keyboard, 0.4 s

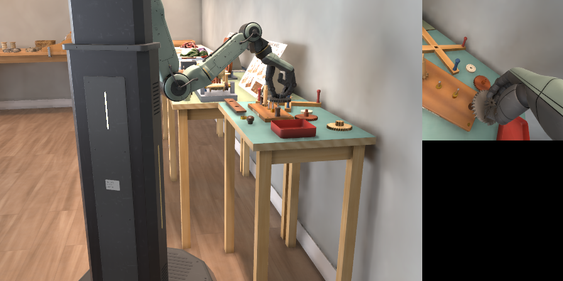R 261 300 1619, 0 100 0, 99 0 12, 19, tips 20 37 148, 31 75 150, 8 75 150, -14 52 67. Base. Camera 1216, 0 29 96, 100 1 0

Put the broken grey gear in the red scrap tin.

> d12 f19 s92 q1 x15 middle 0 -1 0
